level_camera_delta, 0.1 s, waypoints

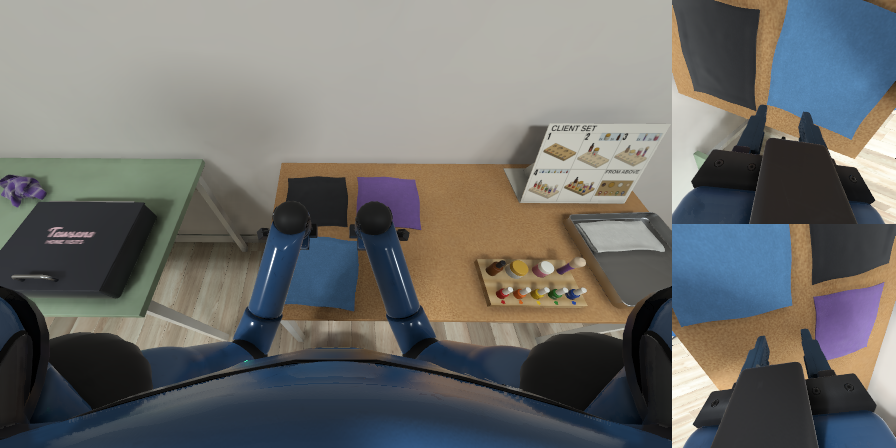R 81 666 366, 0 95 31, 1 -31 95, 47. L -96 665 368, 0 95 31, -1 31 -95, 47. Base. Head 0 58. Camera 827, 0 85 53, 100 0 0

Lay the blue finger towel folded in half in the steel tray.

R480540480487503500500 L480540490486503501500 B500500500 E496499
